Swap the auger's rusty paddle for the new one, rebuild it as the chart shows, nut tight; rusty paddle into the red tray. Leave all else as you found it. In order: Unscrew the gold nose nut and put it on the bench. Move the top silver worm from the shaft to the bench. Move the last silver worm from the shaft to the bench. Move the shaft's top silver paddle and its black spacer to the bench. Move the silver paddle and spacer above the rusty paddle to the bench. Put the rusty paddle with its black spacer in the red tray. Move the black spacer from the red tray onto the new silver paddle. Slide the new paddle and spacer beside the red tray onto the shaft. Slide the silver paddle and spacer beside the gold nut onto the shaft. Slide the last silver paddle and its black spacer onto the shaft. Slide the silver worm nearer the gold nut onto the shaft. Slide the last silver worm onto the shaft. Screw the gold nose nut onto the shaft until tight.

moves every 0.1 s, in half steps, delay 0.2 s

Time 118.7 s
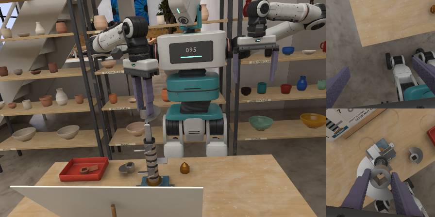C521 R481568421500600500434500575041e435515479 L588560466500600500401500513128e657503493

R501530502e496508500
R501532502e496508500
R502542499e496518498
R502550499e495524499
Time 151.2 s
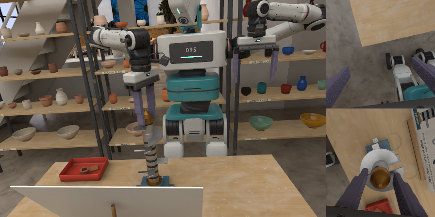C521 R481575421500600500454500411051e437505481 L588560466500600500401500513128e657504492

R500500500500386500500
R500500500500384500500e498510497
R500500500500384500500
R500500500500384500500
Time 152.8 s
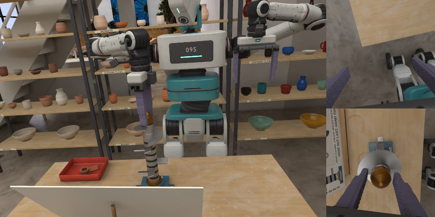C521 R481575421500600500514500599051e434515479 L588560466500600500401500513128e657504492

R500500500500384500500e500504500
R500500500498384501500
R500498500498384501500
R500500500500386500500
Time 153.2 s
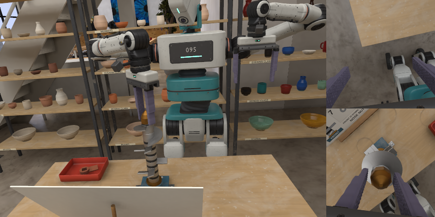C521 R481575421500600500424500565051e434517479 L588560466500600500401500513128e657504492

R500500500500398500500e500500500
R500502500500416500478
R500500500500452500500
hold
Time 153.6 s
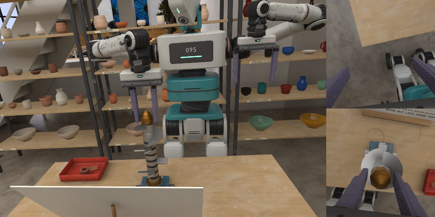C521 R481575421500600500400500495051e434518479 L588560466500600500401500513128e657504492

R500500500500498500500
hold
hold
hold
hold
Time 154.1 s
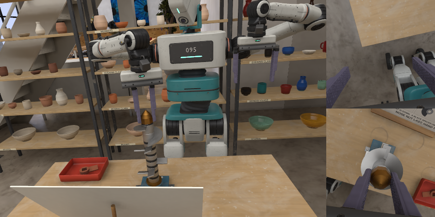C521 R481575421500600500401500487038e434518479 L588560466500600500401500513128e657504492

R500500500500536500500
R500500500500572500500
R502500499500596500500e499494503
R502500499500608500500
R502500499500614500500
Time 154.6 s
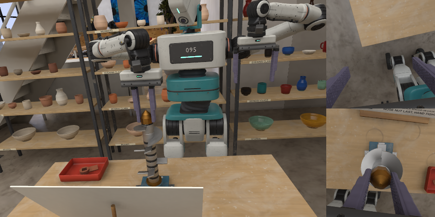C521 R481575421500600500403500523038e434518479 L588560466500600500401500513128e657504492

R502500499500616500500e501490502
R502500499500616500500
R502500499500616500500
R502500499500618500500e503490501
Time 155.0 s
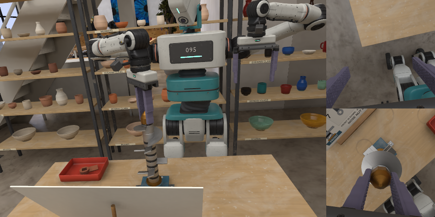C521 R481575421500600500465500594038e434516479 L588560466500600500401500513128e657504492

R502500496500618500500
R502500496500616500500
R502500496500616500500e504488500
R502500496500616500500
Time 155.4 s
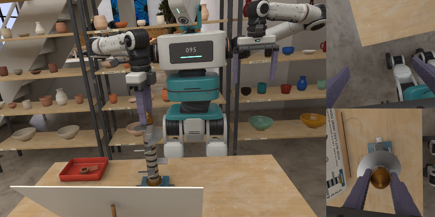C521 R481575421500600500541500591038e435515480 L588560466500600500401500513128e657504492

R502500496500616500500
R502500496500616500500e504488502
R501500495498616501500
R501500495498618501500
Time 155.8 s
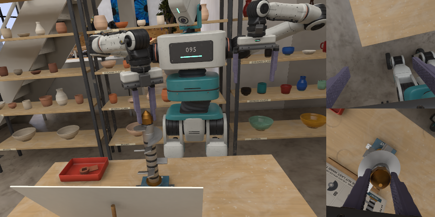C521 R481575421500600500597500526038e435513480 L588560466500600500401500513128e657504492

R500500496498618501500e504488500
R500500496498616501500
R500500496498616501500e504486502
R500500496500616500500
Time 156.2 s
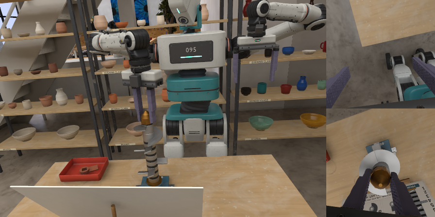C521 R481575421500600500581500441038e435511480 L588560466500600500401500513128e657504492

R500500496500616500500e505486501
R498500497500616500500
R498500497500614500500
R499500498500602500500e507482503
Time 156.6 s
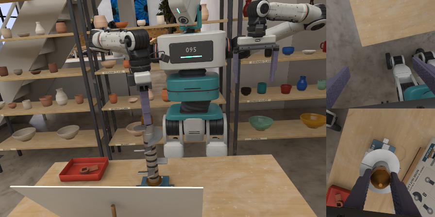C521 R481575421500600500495500400038e436508481 L588560466500600500401500513128e657504492

R499500498500584500513
R499500498500548500500
R499500498500516500500
hold
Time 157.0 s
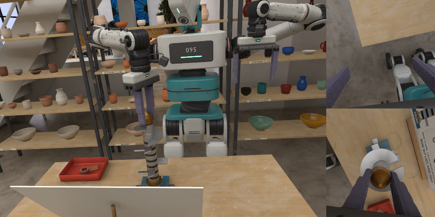C521 R481575421500600500441500419039e437505482 L588560466500600500401500513128e657504492

hold
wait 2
R500500500500466500500
R500500500500428500500
R500500500500404500500
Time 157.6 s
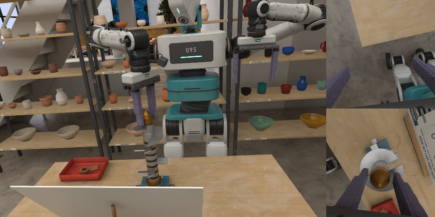C521 R481575421500600500441500419051e437505482 L588560466500600500401500513128e657504492

R500500500501392502500e500512496
R500500500500386500500
R500500500500384500500e497508499
R500502500500384500500
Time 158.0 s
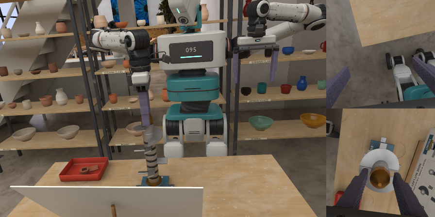C521 R481575421500600500512500401051e436508481 L588560466500600500401500513128e657504492

R500500500500384500500
R500500500500384500500e499506498
R500500500501384502500
R500498500500384500500
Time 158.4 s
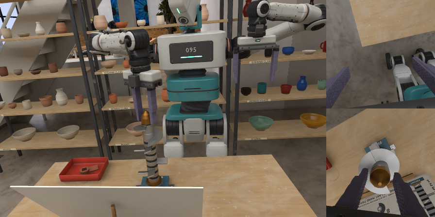C521 R481575421500600500585500447051e435511480 L588560466500600500401500513128e657504492

R500500500500384500500
R500502500500384500500e499508498
R500502500498384501500
R500500500498384501500
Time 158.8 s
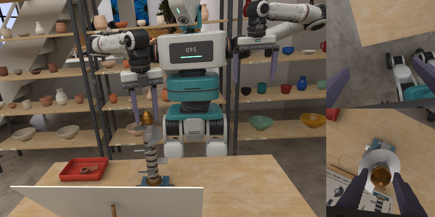C521 R481575421500600500591500542051e435513480 L588560466500600500401500513128e657504492

R500500500500384500500e501506497
R500500500500384500500
R500498500500382500500
R500500500500384500500e502506496
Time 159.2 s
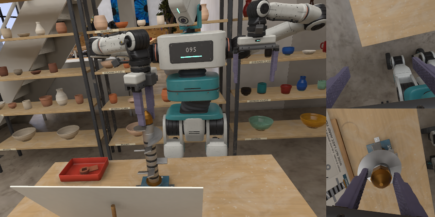C521 R481575421500600500525500597051e435515479 L588560466500600500401500513128e657504492

R500500500500384500500
R500500500498384501500
R500502500498384501500e498502501
R500500500500384500500
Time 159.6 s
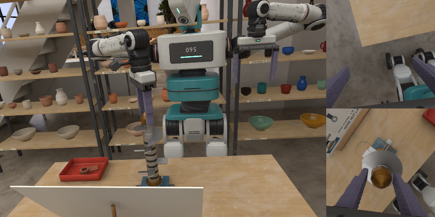C521 R481575421500600500450500586051e435516479 L588560466500600500401500513128e657504492

R500498500500386500500
R500500500500398500500
R500502500500418500478e498502501
R500500500500452500500
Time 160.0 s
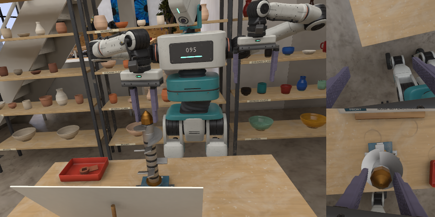C521 R481575421500600500402500518051e435518479 L588560466500600500401500513128e657504492

hold
hold
hold
hold
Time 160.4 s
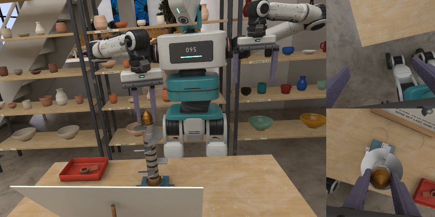C521 R481575421500600500401500488039e435518479 L588560466500600500401500513128e657504492

R502500499500544500500
R502500499500588500500
R502500499500606500500e501492502
R502500499500612500500
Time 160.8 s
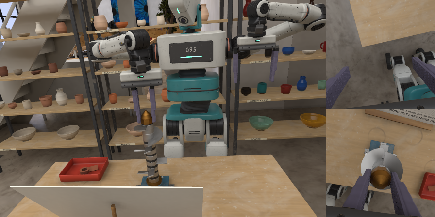C521 R481575421500600500401500511038e435518479 L588560466500600500401500513128e657504492

R502500499500616500500
R502500499500618500500e501490502
R502500499500616500500
R503500498500616500500
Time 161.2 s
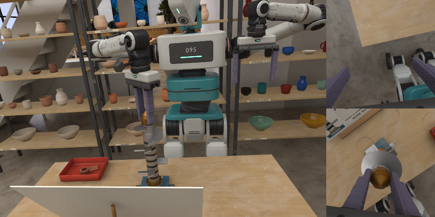C521 R481575421500600500453500588038e434517479 L588560466500600500401500513128e657504492

R503500498500618500500e503490501
R503500498500616500500
R502500496500616500500
R502500496500618500500e503490501
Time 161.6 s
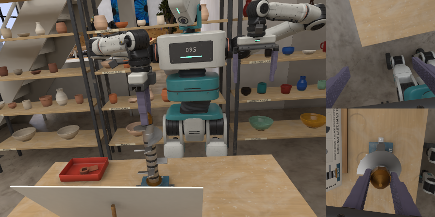C521 R481575421500600500528500596038e434515479 L588560466500600500401500513128e657504492

R502500496500618500500
R502500496500616500500e502488503
R502500496500616500500
R501500495500616500500
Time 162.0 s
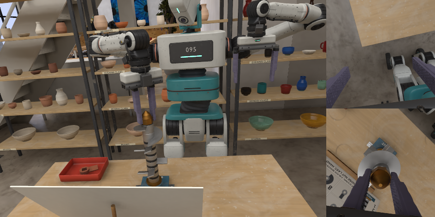C521 R481575421500600500592500539038e434514480 L588560466500600500401500513128e657504492

R501500495500610500500e504486502
R501500495500600500500
R500500496500574500500
R500500496500548500500
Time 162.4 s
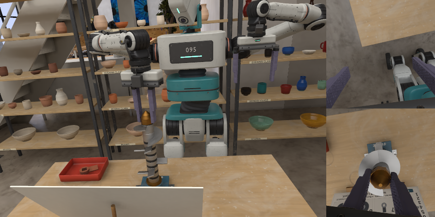C521 R481575421500600500590500457038e435511480 L588560466500600500401500513128e657504492

R500500496500536500500
R500500496500532500500
R500500496500532500500
R500500496500532500500
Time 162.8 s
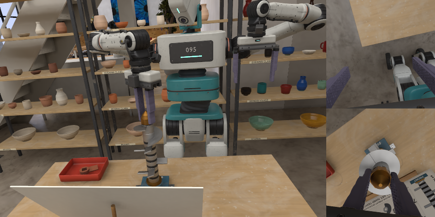C521 R481575421500600500567500426038e435510480 L588560466500600500401500513128e657504492

R500500496500532500500e502490503
R500500496500534500500
R500500496500534500500
R500500496500534500500
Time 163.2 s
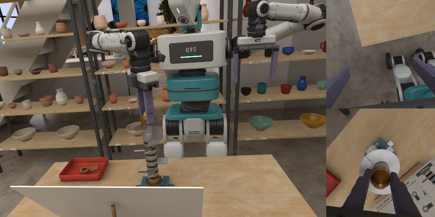C521 R481575421500600500550500414038e435510481 L588560466500600500401500513128e657504492

R500500496500534500500
R500500496500536500500
R501500497498538501500
R500500500500490500500
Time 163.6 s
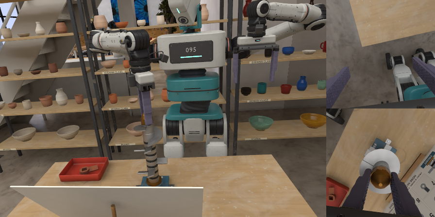C521 R481575421500600500526500404040e436509481 L588560466500600500401500513128e657504492

hold
hold
hold
hold
